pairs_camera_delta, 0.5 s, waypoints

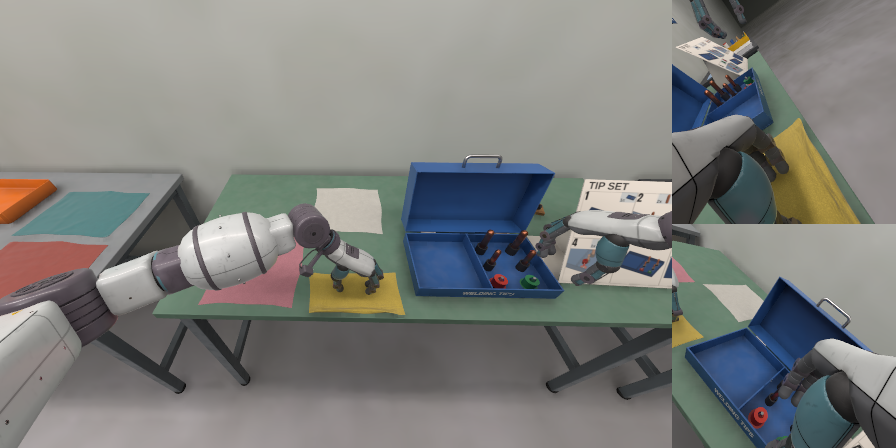R 485 83 541, 0 72 70, -30 -66 68, 55, tips 21 20 153, 30 95 154, 6 96 155. L 52 177 712, 0 72 70, -100 0 0, 60, tips 21 -18 154, 30 -98 154, 6 -98 155. Base. Head 0 44. Camera 647, 0 -72 -69

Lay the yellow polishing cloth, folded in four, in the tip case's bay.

R: position x=+0 y=+0 z=+0 grip=+1 thumb thumb_x=+0 thumb_y=+0 thumb_z=+0 middle middle_x=+0 middle_y=+0 middle_z=+0 | L: position x=+0 y=+6 z=+7 grip=+1 thumb thumb_x=+0 thumb_y=+0 thumb_z=+0 index index_x=+0 index_y=+0 index_z=+0 middle middle_x=+0 middle_y=+0 middle_z=+0 | base forward=+0 left=+0 turn_left=+0.0
